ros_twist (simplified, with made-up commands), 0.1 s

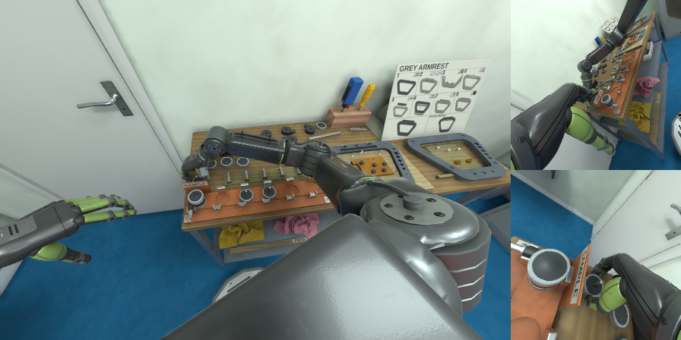R 512 -35 19, -1 0 -100, 59 81 -1, 42, tips 16 20 124, 24 77 125, 6 77 125, -10 40 64, -21 39 57. L 335 171 196, 10 -29 -95, -33 89 -31, 96, tips 15 12 123, 21 -106 124, 4 -106 125, -13 -107 122, -28 -104 102. Base. Head -30 52. Camera 87 -36 554, 53 -31 -79, -50 -87 0

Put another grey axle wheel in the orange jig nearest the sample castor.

right_twist: {linear: {x: 0.002, y: 0.000, z: 0.054}, angular: {x: 0.00, y: 0.00, z: 0.00}}
right_gripper: {position: 0.026}
right_thumb: {thumb_x: 0.000, thumb_y: 0.000, thumb_z: 0.000}
right_index: {index_x: 0.000, index_y: -0.012, index_z: -0.006}
right_middle: {middle_x: 0.000, middle_y: -0.016, middle_z: -0.007}
right_ring: {ring_x: 0.000, ring_y: 0.000, ring_z: -0.013}
right_little: {little_x: 0.000, little_y: 0.000, little_z: 0.000}
left_twist: {linear: {x: 0.000, y: 0.000, z: 0.000}, angular: {x: 0.00, y: 0.00, z: 0.00}}
left_gripper: {position: 0.096}
left_thumb: {thumb_x: 0.000, thumb_y: 0.000, thumb_z: 0.000}
left_index: {index_x: 0.000, index_y: 0.000, index_z: 0.000}
left_middle: {middle_x: 0.000, middle_y: 0.000, middle_z: 0.000}
left_ring: {ring_x: 0.000, ring_y: 0.000, ring_z: 0.000}
left_little: {little_x: 0.000, little_y: 0.000, little_z: 0.000}
cmd_vel: {linear: {x: 0.000, y: 0.000}, angular: {z: 0.00}}
head: {pan: 0.00, tilt: 0.00}
